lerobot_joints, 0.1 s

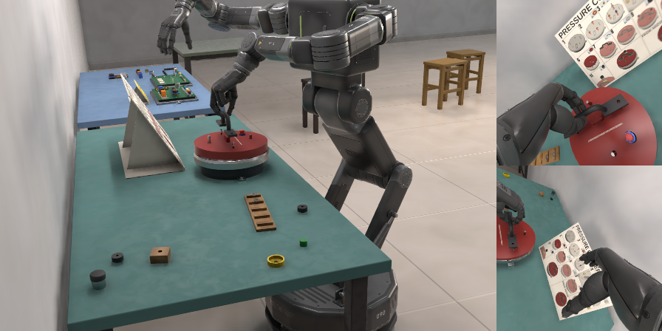R joints 72 83 -46 119 90 -78 16, 394 -346 358, 0 0 -100, 94 34 0, 96, tips 15 -12 123, 21 106 124, 4 106 125, -13 107 122, -28 104 102. L joints 85 21 -93 112 47 -76 75, 429 -36 189, 0 0 -100, -93 37 0, 8, tips 15 -35 124, 24 -58 125, 7 -58 125, -10 -42 56, -22 -41 51. Torso joints 351. Base. Camera 1365 1342 609, -56 -76 -34, -79 61 -5
{"right_j1.pos": 72.2, "right_j2.pos": 82.8, "right_j3.pos": -45.8, "right_j4.pos": 118.8, "right_j5.pos": 90.4, "right_j6.pos": -78.3, "right_j7.pos": 16.3, "right_grip.pos": 100, "right_thumb_x.pos": 15.0, "right_thumb_y.pos": -12.1, "right_thumb_z.pos": 123.0, "right_index_x.pos": 21.1, "right_index_y.pos": 105.7, "right_index_z.pos": 124.2, "right_middle_x.pos": 4.0, "right_middle_y.pos": 106.4, "right_middle_z.pos": 125.3, "right_ring_x.pos": -12.5, "right_ring_y.pos": 106.8, "right_ring_z.pos": 121.6, "right_little_x.pos": -28.2, "right_little_y.pos": 104.4, "right_little_z.pos": 102.2, "left_j1.pos": 84.5, "left_j2.pos": 20.8, "left_j3.pos": -92.6, "left_j4.pos": 112.0, "left_j5.pos": 47.3, "left_j6.pos": -76.1, "left_j7.pos": 75.0, "left_grip.pos": 9, "left_thumb_x.pos": 15.1, "left_thumb_y.pos": -34.6, "left_thumb_z.pos": 123.9, "left_index_x.pos": 23.6, "left_index_y.pos": -57.7, "left_index_z.pos": 125.1, "left_middle_x.pos": 6.8, "left_middle_y.pos": -58.2, "left_middle_z.pos": 125.0, "left_ring_x.pos": -9.9, "left_ring_y.pos": -42.0, "left_ring_z.pos": 56.4, "left_little_x.pos": -21.6, "left_little_y.pos": -41.0, "left_little_z.pos": 51.0, "t1.pos": 351.3, "forward.pos": 0.0, "left.pos": 0.0, "turn_left.pos": 0.0}

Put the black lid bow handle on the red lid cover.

{"right_j1.pos": 72.2, "right_j2.pos": 82.8, "right_j3.pos": -45.8, "right_j4.pos": 118.8, "right_j5.pos": 90.4, "right_j6.pos": -78.3, "right_j7.pos": 16.3, "right_grip.pos": 100, "right_thumb_x.pos": 14.9, "right_thumb_y.pos": -12.0, "right_thumb_z.pos": 123.1, "right_index_x.pos": 21.1, "right_index_y.pos": 105.6, "right_index_z.pos": 124.2, "right_middle_x.pos": 3.9, "right_middle_y.pos": 106.3, "right_middle_z.pos": 125.3, "right_ring_x.pos": -12.6, "right_ring_y.pos": 106.7, "right_ring_z.pos": 121.6, "right_little_x.pos": -28.2, "right_little_y.pos": 104.3, "right_little_z.pos": 102.2, "left_j1.pos": 84.0, "left_j2.pos": 20.2, "left_j3.pos": -92.7, "left_j4.pos": 110.8, "left_j5.pos": 48.0, "left_j6.pos": -76.1, "left_j7.pos": 74.8, "left_grip.pos": 0, "left_thumb_x.pos": 17.0, "left_thumb_y.pos": -53.5, "left_thumb_z.pos": 117.0, "left_index_x.pos": 21.8, "left_index_y.pos": -48.1, "left_index_z.pos": 121.3, "left_middle_x.pos": 6.0, "left_middle_y.pos": -49.3, "left_middle_z.pos": 121.0, "left_ring_x.pos": -9.9, "left_ring_y.pos": -43.0, "left_ring_z.pos": 55.4, "left_little_x.pos": -21.6, "left_little_y.pos": -42.0, "left_little_z.pos": 51.0, "t1.pos": 351.3, "forward.pos": 0.2, "left.pos": 0.2, "turn_left.pos": 0.0}
